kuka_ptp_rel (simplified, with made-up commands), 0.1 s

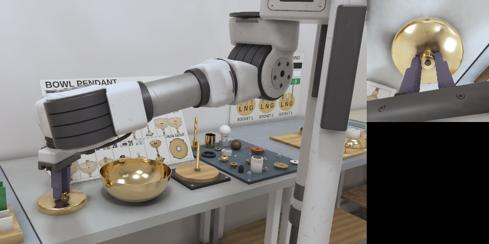R joints -56 81 100 110 103 83 124, 700 0 26, 1 1 -100, 0 100 1, 23. Torso joints 650. Base. Camera 179 738 425, 27 -93 -23, -96 -28 4

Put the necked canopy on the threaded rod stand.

PTP_REL {A1 -0.07, A2 0.91, A3 -1.04, A4 0.83, A5 -1.13, A6 0.77, A7 -0.48}
GRIP(0.1)
